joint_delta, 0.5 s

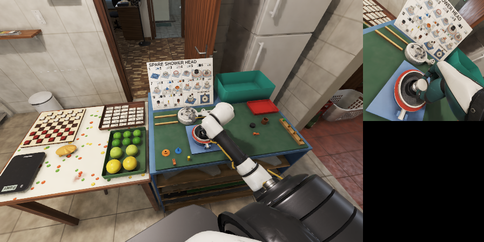R joints 1 31 111 14 -77 31, 445 -394 104, 0 0 -100, 94 -35 0, 16, tips 15 24 124, 15 67 125, 6 45 63, -10 42 56, -22 42 51. Torso joints 439. Base. Camera 62 -42 701, 59 -33 -73, -48 -87 0

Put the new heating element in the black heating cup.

R496490492493514490485t501511497i502489497m500500500r500500500l500500500 B500500500
